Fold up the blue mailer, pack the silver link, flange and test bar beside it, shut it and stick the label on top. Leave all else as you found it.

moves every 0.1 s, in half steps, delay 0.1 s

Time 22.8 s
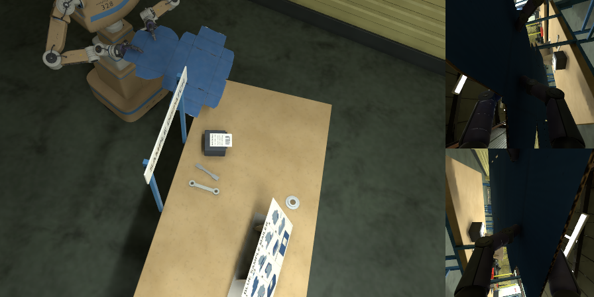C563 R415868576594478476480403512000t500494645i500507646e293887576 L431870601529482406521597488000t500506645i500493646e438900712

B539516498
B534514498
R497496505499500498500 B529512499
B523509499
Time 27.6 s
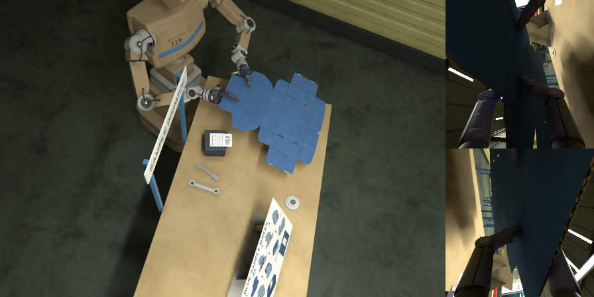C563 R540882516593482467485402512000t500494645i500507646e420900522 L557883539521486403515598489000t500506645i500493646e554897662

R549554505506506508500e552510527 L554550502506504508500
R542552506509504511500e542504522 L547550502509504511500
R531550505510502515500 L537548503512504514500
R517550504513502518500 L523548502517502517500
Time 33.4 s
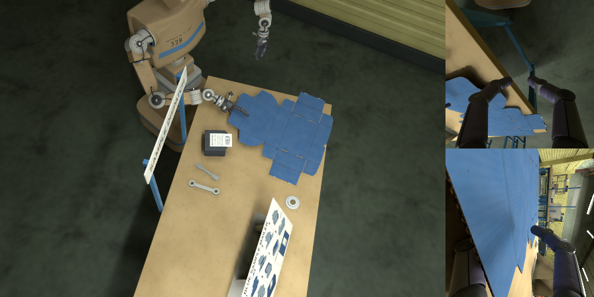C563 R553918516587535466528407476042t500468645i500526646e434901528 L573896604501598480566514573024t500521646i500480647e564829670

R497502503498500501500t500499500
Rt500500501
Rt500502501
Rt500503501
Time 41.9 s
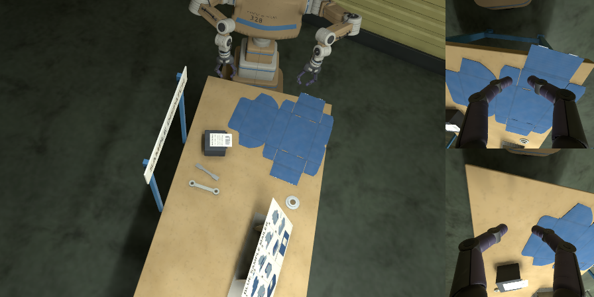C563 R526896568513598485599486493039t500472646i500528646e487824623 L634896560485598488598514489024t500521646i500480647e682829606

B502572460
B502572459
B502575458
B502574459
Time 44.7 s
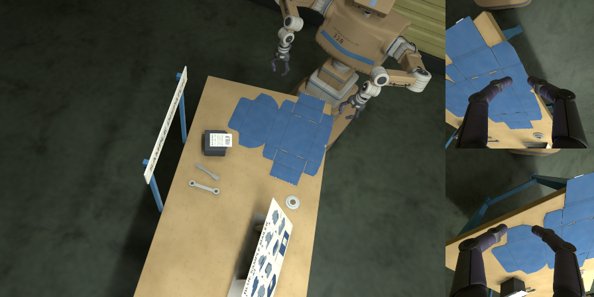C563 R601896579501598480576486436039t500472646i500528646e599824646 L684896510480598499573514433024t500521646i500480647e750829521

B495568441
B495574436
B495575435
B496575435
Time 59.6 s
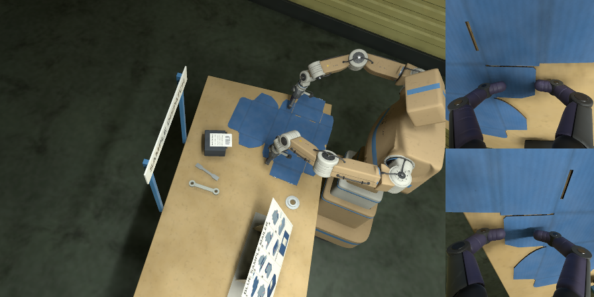C563 R620928546479597489465482408041t500470630i500528630e687839555 L586928464492597523460518410042t500530630i500472631e630840412

R507472502465494514500 L505470496535506486500
R507468502465494517500t500504499 L505468496537508485500t500496499
R504468499462494517500t500505499 L506470498537508485500
R505468496462494517500 L506470500537506485500
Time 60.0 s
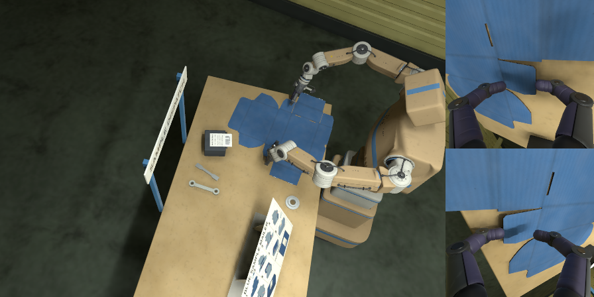C563 R620923546470589465472456415042t500469631i500528630e694840567 L587922464504588547459544420042t500531631i500472631e628841401

R504470492463492515500t500505499 L510468505538506483500t500496499
R501470486465492514500t500505499 L511468509537506485500t500495499
R498468479471494512500t500505499 L514468517529506488500
R494468471477496509500 L517470523522504492500
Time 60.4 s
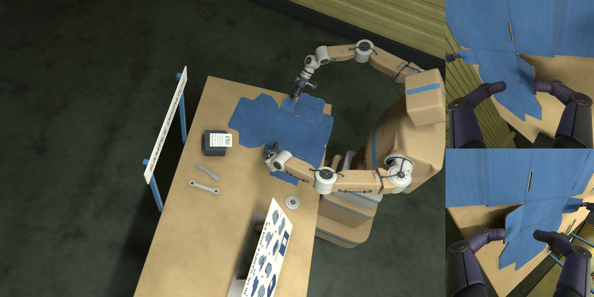C563 R620916545464573442481434427039t500472628i500528630e700844574 L587916465514573567462566436040t500528628i500472631e628844395

R490472464t500502502 L520472533t500498502
R488478455497500500500t500500503 L524476540502500499500t500500503
R482488442503502497500t500497504 L530488554496500501500t500502504
R479500432503502497500t500495505 L533500564t500505504
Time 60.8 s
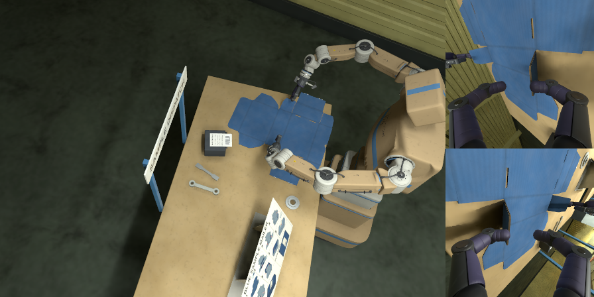C563 R617909538462569438484429431033t500479626i500528630e700843574 L590909472516569571462571440034t500522627i500472631e628844394

R476506431t500494504 L533508567t500506504
R477506436t500496502 L530504564
R479516439t500497501 L531514558t500503501
R482526442t500498500 L528526555
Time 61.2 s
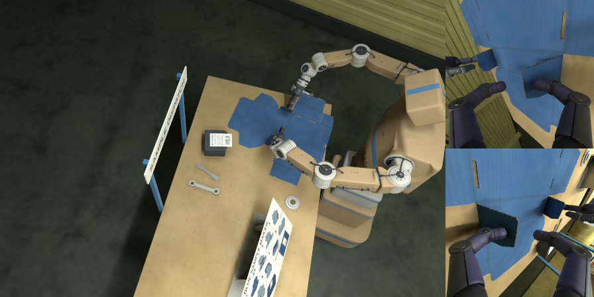C563 R611911524463570438483430431040t500471632i500528630e694845567 L596911486517569570462570440041t500529632i500472631e628845401

R486532459 L520532539t500501499
R492530475t500500499 L514530522t500500499
R500518487 L509520508
R504500499501500502500t500501499 L504500499t500499499
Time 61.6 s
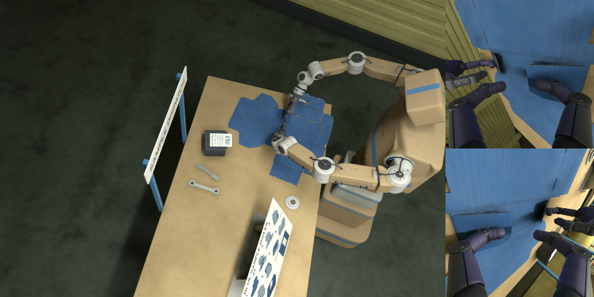C563 R608918516463570438483430431041t500470631i500528630e690849559 L599918493517569570462570440042t500530631i500472631e630849409

R515468524t500501499 L494468474498498501500
R524440547502500499500 L484442450
R534436565503500497500 L479436432496500501500
R543450566509500495500e530452545 L484450422491500502500
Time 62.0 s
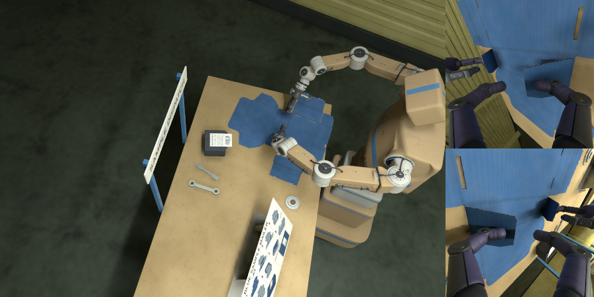C563 R611911523463570440483431430040t500471630i500528630e692846564 L596911487516570569462569438041t500529630i500472631e629847403

R563474549515502490500 L511474423483498504500
R583496524520502486500 L542496425476498502500e498470439
R595510504520502483500 L565510432473498502500
R597516491521500482500 L576518438471500503500
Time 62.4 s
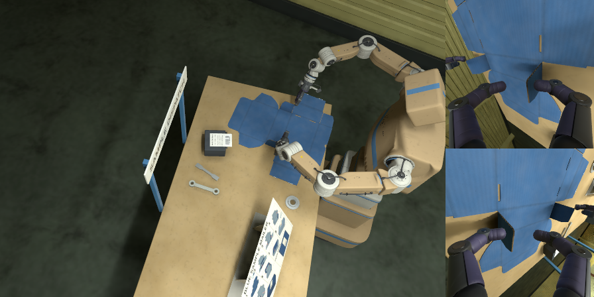C563 R625908532467579449477441423040t500471630i500528630e701838576 L600907471513579560462560429041t500529630i500472631e628840390

R596520487523500481500 L579520441471500503500
R595520485523500481500 L576520444472498501500
R593520486521502482500e505488506 L576520444472498501500
R598522485521502482500e500486503 L580522443470500502500
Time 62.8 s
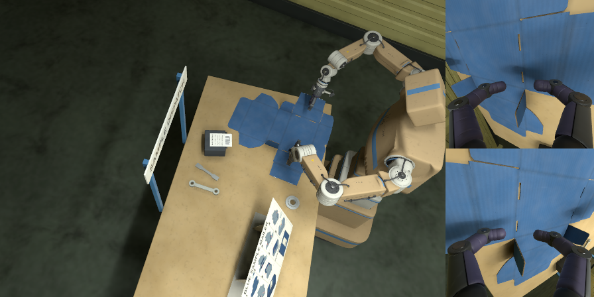C563 R644912529477590462470457415040t500471630i500528630e707836581 L615912458510590543462544418041t500529630i500472631e629838379

R596522487521502482500e495486497 L580522443471500503500
R593522486521500482500 L577522445471498503500
R588526486521500482500 L571526448473498502500
R575530489518502484500 L560530457477498501500
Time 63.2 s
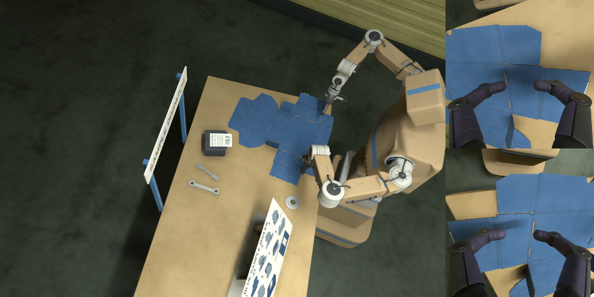C563 R662917528486596475465472411040t500471630i500528630e707833581 L629917448507596527462528412041t500529630i500472631e630837377

R549540493 L539540472486500499500
R520544496503500495500 L517544489493500498500
R504536499 L504536499
R503524500 L503524500e499510508
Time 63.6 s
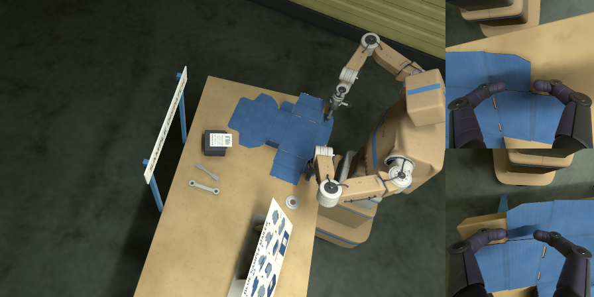C563 R672926526494598484462482409040t500471630i500528630e705837579 L637926441507598516463517409041t500529630i500472631e629840379

R504510499
L502500499
hold
hold
R500500494t500500501 L504500505500502500500
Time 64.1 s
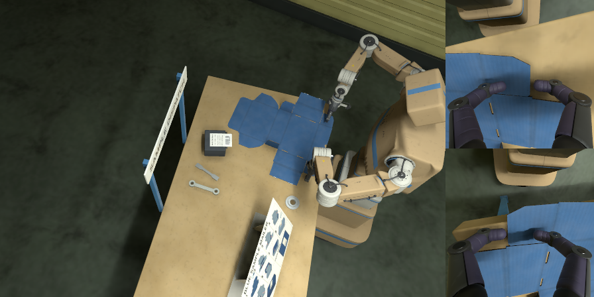C563 R672929526494598484462483409040t500472630i500528630e704839579 L637929441507598516463517409040t500529630i500472631e629842380

R501500489 L508500509
R500500487 L508498512
R498498488497500503500 L506496510504500499500t500500501
R500488494482500507500 L504486505518500493500
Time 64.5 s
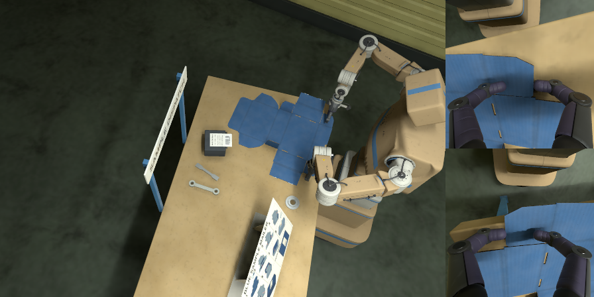C563 R672929525494599484462483409040t500471630i500528630e703839578 L638929442507599516462517409041t500529630i500472631e629842382

R502476499469500513500 L502478499529500488500t500498500
R503470500463500515500t500503500 L502472496535500486500
R503468500462500517500 L503468497537500485500t500496499
R502470499462500517500t500504499 L503468500540500485500t500495499
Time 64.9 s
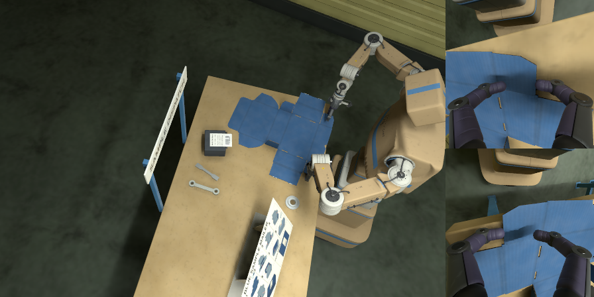C563 R672925524487594468464465413043t500469631i500528630e714841586 L638925443514594532464535413043t500531631i500472631e632843369

R500470497462500517500t500505499 L503468503540500485500
R499468493463500515500t500506498 L504470507537500485500t500494499
R495466488463500515500 L505468512537500485500t500494499
R492466481469500513500t500506499 L510468518531502487500
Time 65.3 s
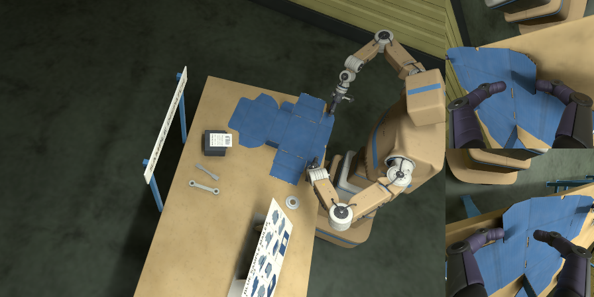C563 R672919524477580445469441426042t500469630i500528630e731844593 L638918443523580555469559426042t500530630i500472631e640845355

R491468474477500509500 L514468525523502491500t500496501
R488472468488500505500t500500501 L514472532512500495500t500500501
R486474462498500501500t500497501e471490493 L518474537502500499500t500503501
R483482449504500499500 L524482550496500501500
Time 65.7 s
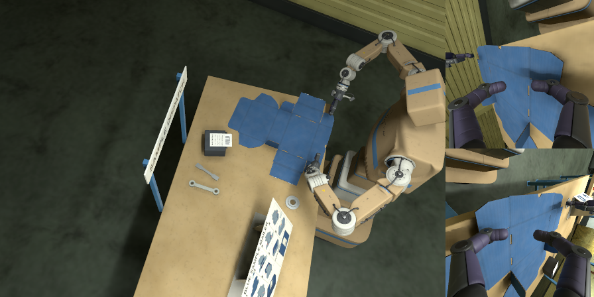C563 R670912519472569433473428436037t500475629i500528630e735846594 L640912448528569567473573437037t500525630i500472631e642846352

R478492440 L528492560e469500550
R475500437502500499500 L527500563498500501500t500501500
R474506435 L527504563
R477516438 L528516558
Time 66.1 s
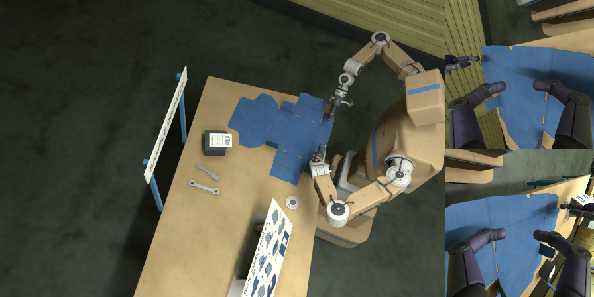C563 R665910507473571434473429435039t500472630i500528630e723846590 L645910460528570565473571435040t500528630i500472631e636847361

R480526446 L526526552
R486532459 L520532539
R492530475 L512532524
R498518488 L506518510
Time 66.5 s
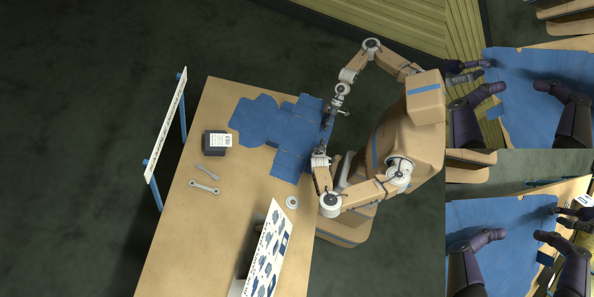C563 R660916496473571434473429435039t500472630i500528630e713851584 L650916471528571565473571435040t500528630i500472631e633852372

R503500500 L502500499
R513466528 L491464471
R525436555503500500500e544448539 L479436444498500501500
R535432575506500498500e553438541 L472432424494500502500
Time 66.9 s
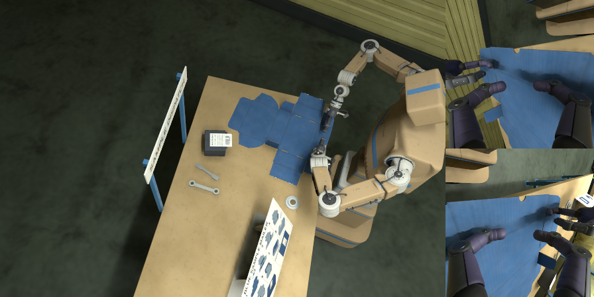C563 R660916497473571435473429435039t500472630i500528630e714851584 L649916470528570565473571435040t500528630i500472631e633852371

R537444581509500495500e558442537 L468444419490500503500
R525468555 L479468444
R511486522
R503498503
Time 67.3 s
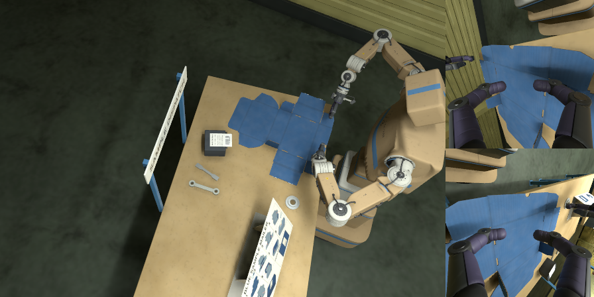C563 R667905511473574438471433432040t500472630i500528630e725841592 L644905456526574562472567432040t500528630i500472631e637843359

L500498500
hold
hold
R478478487509500498500 L497502487487500506500
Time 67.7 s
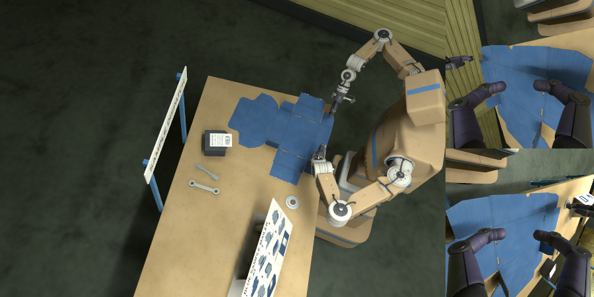C563 R667905512474574438471433432040t500472630i500528630e725840592 L643905455526574562472567432040t500528630i500472631e637843359

R454462474518500493500 L492506475473500512500
R432466463525500489500 L490508469468500514500
R423486458528500490500 L490508469468500514500e480468541
R421504454528500490500 L490508469468500514500e479466544
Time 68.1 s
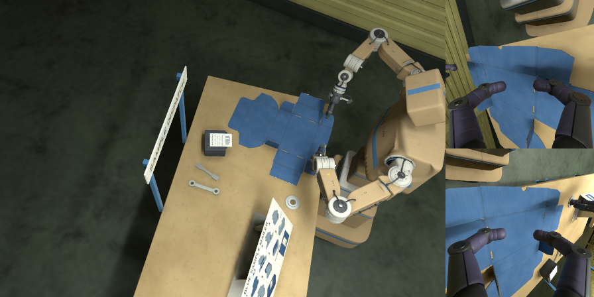C563 R658900508478581446469441425040t500472630i500528630e712834585 L642907451521584550468555423040t500528630i500472631e635839363

R430522457526502491500 L490508469466500513500
R458552475516502494500 L491514471466500513500
R481578490507500499500 L491520474468500514500
R498594501 L494538481473500512500
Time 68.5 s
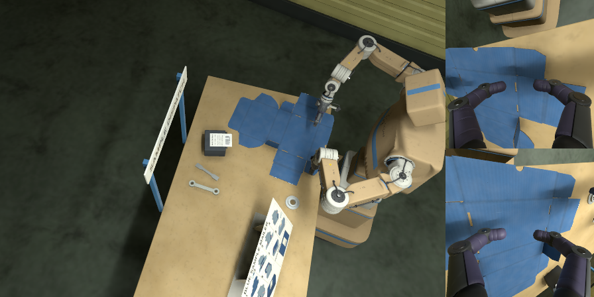C563 R645904500484590459465456417040t500472630i500528630e693830566 L639909445514594532464535414040t500528630i500472631e631833371

R504588502 L497556487482500507500
R506566500501502502500e495538491 L499568493490500503500
R503536500 L500564497497500503500
R503520500 L503544500
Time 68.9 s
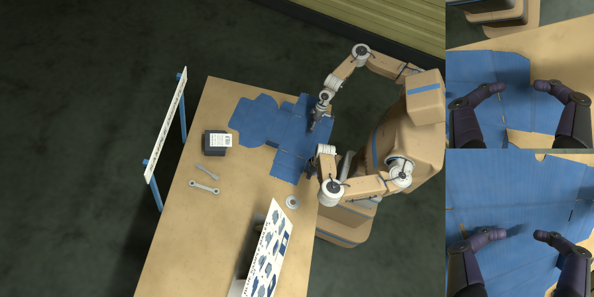C563 R644923500484591461465458417040t500472630i500528630e692841564 L637921441508598516462518409040t500528630i500472631e629837379

R504516502 L504520499
R504516502 L503508500
L501508502
Rt500497502 L502504509
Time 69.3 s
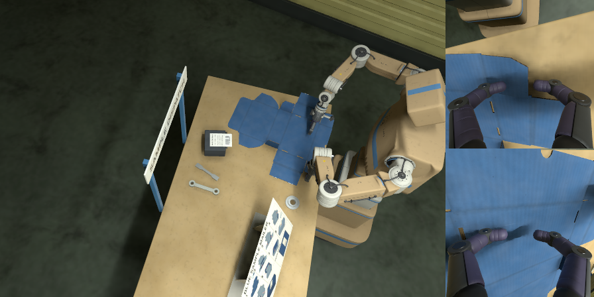C563 R644925500484591463464459416037t500474628i500528630e691841563 L637928440507598516462517409040t500528630i500472631e629841380

Rt500496502 L507500515
Rt500496503 L508496519504500499500
Rt500495503 L508494519507500496500
L510492521509500498500
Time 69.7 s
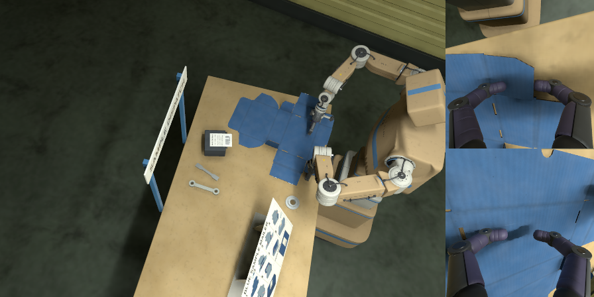C563 R644925500484592463464460416037t500474628i500528630e691841562 L638929442507598516462518409040t500528630i500472631e629842381

Rt500494503 L512490524510500497500e500498500
L510488518512500495500
Rt500494503 L505484509513500494500
Rt500494504 L505470506521500490500
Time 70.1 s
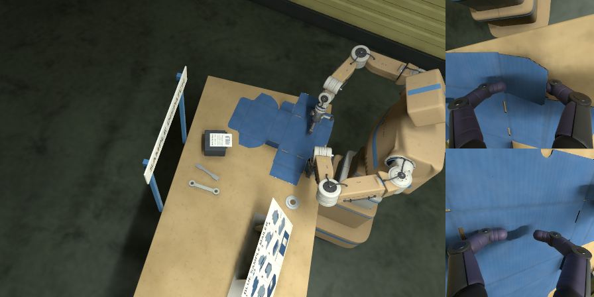C563 R644925500484592463464460416038t500473629i500528630e691841562 L640927447509597523463525411040t500529630i500472631e629842380

L508456509531500487500
Rt500493503 L509448516537500485500
L511450522537500485500
Rt500494503 L512450529535500486500t500499499
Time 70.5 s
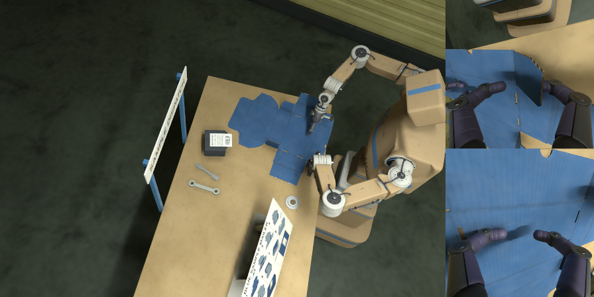C563 R644925500484592464464460416039t500472630i500528630e691841562 L641919450518589542466546418041t500529631i500472631e633843368

Rt500494503 L516456534534500487500
L521470550529500488500
L528492560521500490500t500499499
Rt500494502 L531510568512500495500
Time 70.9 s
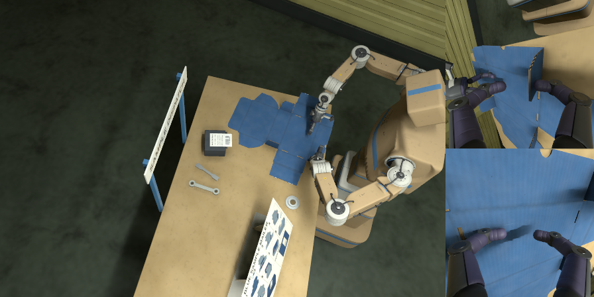C563 R644925500484592464464460416040t500472630i500528630e691841562 L644911457525575561471566431041t500529630i500472631e636846362

L529524565506500498500e483526551
L522532547
L515534530
Rt500493502 L509524513
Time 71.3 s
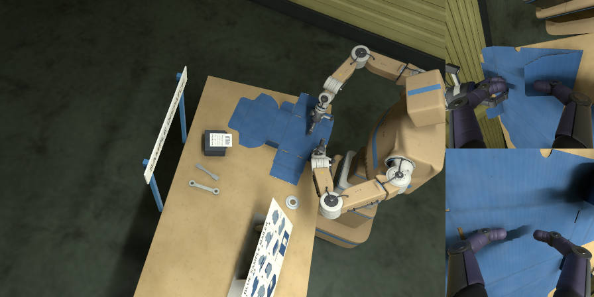C563 R644925500484592463464460416039t500472630i500528630e691841562 L650915470528571565473571435040t500528629i500472631e633851371

L503502500t500500501
L491466474
L478436446498500501500
L469432427494500502500
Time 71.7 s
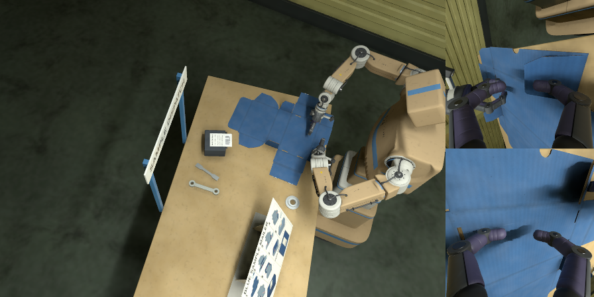C563 R643925499484592463464460416040t500472630i500528630e690841562 L649916469527571565473571435040t500528630i500472631e633852370

Rt500494502 L468446422490500503500
L479468447
L494488481
hold
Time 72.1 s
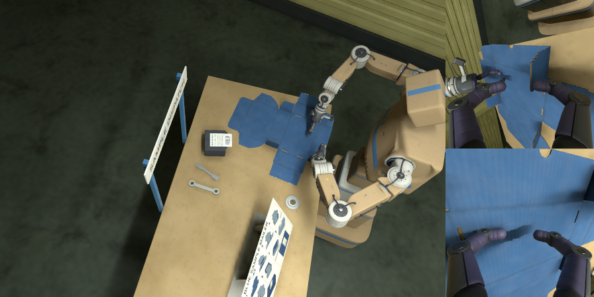C563 R643925499484592463464460416040t500471630i500528630e691841562 L643905455525574563472568432040t500528630i500472631e637843359

Rt500495502
hold
hold
hold
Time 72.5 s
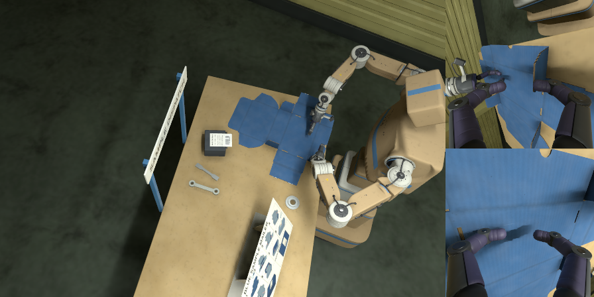C563 R643925500484592463464460416040t500472630i500528630e691841562 L643905455526574562471567432040t500528630i500472631e637843359

L501498502
hold
Rt500495502
hold
Rt500496502
R505492503 L497486515494500502500
R504454502t500496503 L491468539487500506500
R503414500 L485462565481500508500
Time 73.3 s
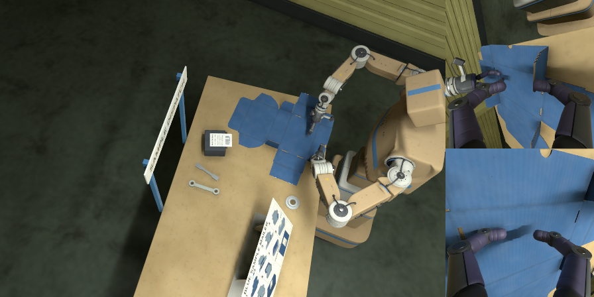C563 R644925500484592464464460416039t500472630i500528630e691841562 L643905455526574562472567431040t500528630i500472631e636842360

R504398502t500502499 L482476581475500511500e456452627
R516408510500498500500t500503498 L480496588472500513500
R533432527507498496500t500503498 L479512586472500513500
R553466544510500494500e525464526 L483538567479500510500
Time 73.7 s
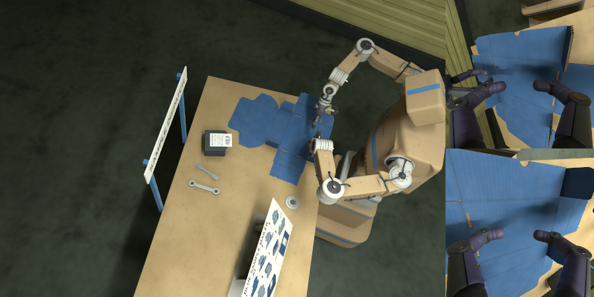C563 R644907501483591462465458416041t500470631i500528630e693831566 L638900471520585548467552421040t500528630i500472631e628833384

R565496555515500493500e527476529 L493566535490498506500
R573516561516500491500 L499590511495498504500
R573522561519498492500 L502594499
R570526561519498492500 L502578496
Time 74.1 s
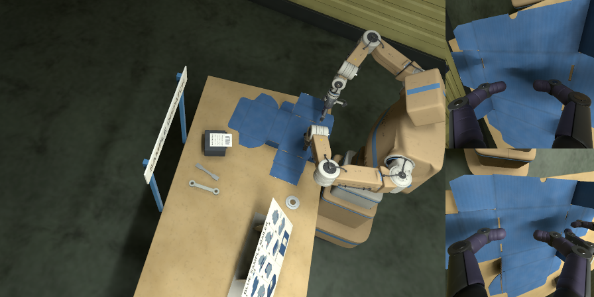C563 R657905512487595471463468413040t500471630i500528630e699825573 L636913480517591539465542416040t500528630i500472631e628837400

R569530560516500491500 L502548496
R560540549513500491500 L503528497
R539554530509500495500 L503520497
R519568513506500498500 L500516497t500501500
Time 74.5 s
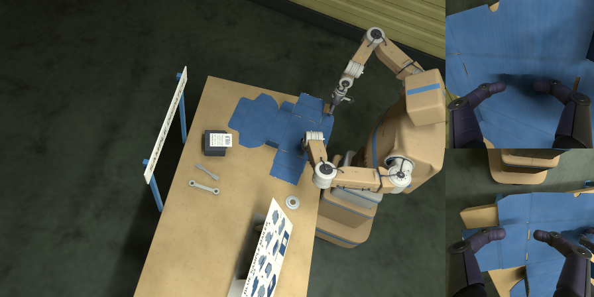C563 R670911524492598481462480410040t500471630i500528630e705827579 L636925480516591539465542416040t500528630i500472631e628845401

R507572505e490542495
R500556500 Lt500503502
R500532500
R502514499 Lt500504503
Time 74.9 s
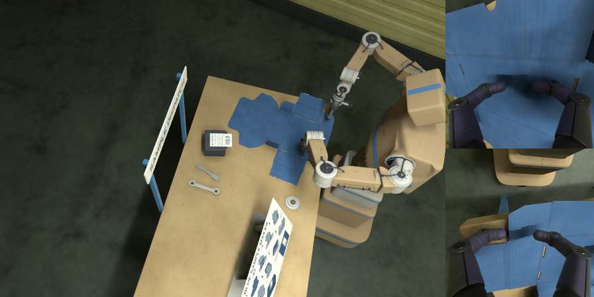C563 R673926526494598484462483409040t500471630i500528630e704835578 L635925480515592537465540415038t500526628i500472631e628844402

R502508499 Lt500505503
R498506494
R495502488 Lt500505503
R493498482498500501500 Lt500505503
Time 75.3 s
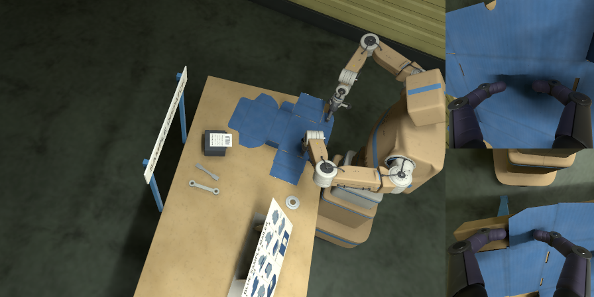C563 R673929526493598484462483409040t500471630i500528630e703837578 L636925480515592537465540415039t500527629i500472631e628844402

R494496481494500502500 Lt500505503
R493494480493500504500 Lt500506503
R492492475491500505500
R492490478490500503500
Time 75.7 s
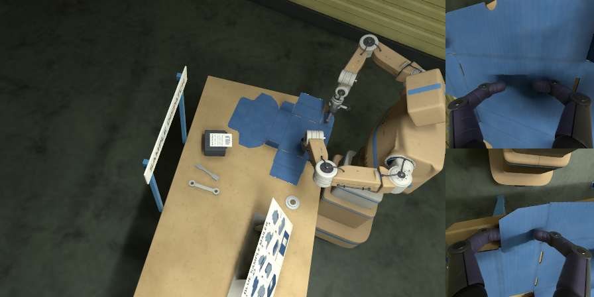C563 R671928523492598482462480410040t500471630i500528630e703838577 L636925480515592537465540415039t500527630i500472631e628844403

R497488487488500505500
R498478491481500508500 Lt500506503
R498462491473500512500
R496450485466500513500
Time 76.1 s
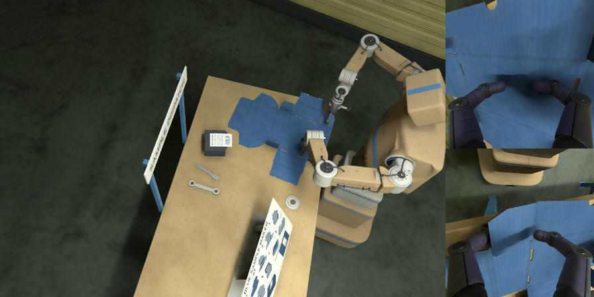C563 R670926519488595472463470412040t500471630i500528630e706839580 L636925480515592537465540415039t500528630i500472631e628844403

R493448480465500514500t500501500 Lt500506502
R491450474463500515500 Lt500506502
R487450469463500515500
R482460457468500514500
